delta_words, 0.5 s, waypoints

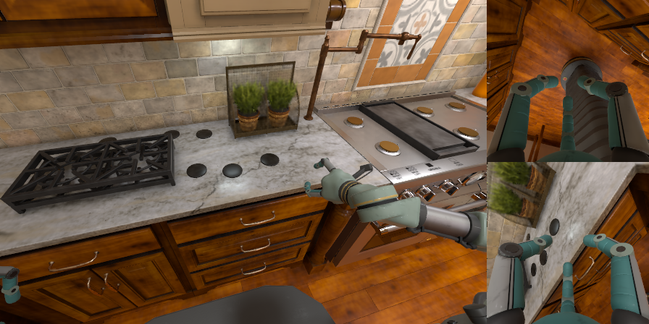R 237 464 450, -15 53 83, 10 85 -53, 56, tips 0 -36 147, 31 18 147, -31 18 147. L -437 436 90, 0 100 1, 27 -1 96, 35, tips 0 26 147, 22 -13 146, -22 -13 146. Base. Head -14 41. Camera 585, 0 66 75, 100 0 0

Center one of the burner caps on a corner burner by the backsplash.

R left 175 down 34 away 85 tipnear 2 ccw 10 open 1t500500500i500501500m500501500 L left 1 down 1 away 1 tipaway 0 open 1t500501499i501500500m500500500 B500500500
